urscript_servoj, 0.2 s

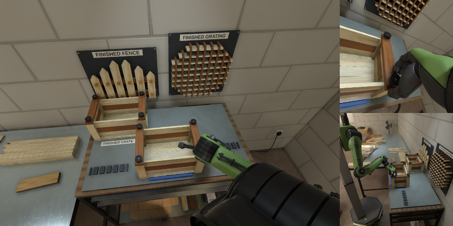R joints -22 40 128 -92 80, 332 -374 1041, 0 0 -100, 51 -86 0, 48, tips 14 15 125, 24 78 125, 6 78 125, -10 40 66. Torso joints 930. Base. Head -35 47. Camera 115 -46 1685, 56 -39 -73, -58 -82 0
servoj([-0.3900, 0.6971, 2.2313, -1.6051, 1.3939])
rq_move(128)
set_thumb([0.014, 0.015, 0.125])
set_index([0.024, 0.078, 0.125])
set_middle([0.006, 0.078, 0.125])
set_ring([-0.010, 0.040, 0.066])
set_torso([0.930])
set_base([0.000, 0.000, 0.0000])
set_head([-0.6135, 0.8189])

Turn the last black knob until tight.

servoj([-0.3883, 0.7040, 2.2412, -1.6167, 1.3968])
set_middle([0.005, 0.079, 0.125])
set_base([0.000, 0.000, -0.0006])
